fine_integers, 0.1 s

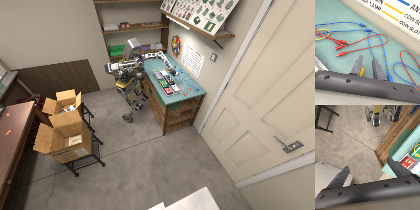R 370 -283 1109, 0 0 -100, 0 100 0, 110. L 581 360 873, 17 75 -64, 98 -22 0, 28. Base. Camera 919 -1181 1882, -26 63 -73, 92 40 2
37031,-28268,110946,-3,31414,5,11000,58148,35974,87336,-19132,-15313,-8967,2850,0,0,0

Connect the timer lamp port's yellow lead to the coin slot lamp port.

37028,-28273,110939,-3,31415,7,11000,57914,35480,86999,-19990,-15399,-8429,2850,1,3,-1
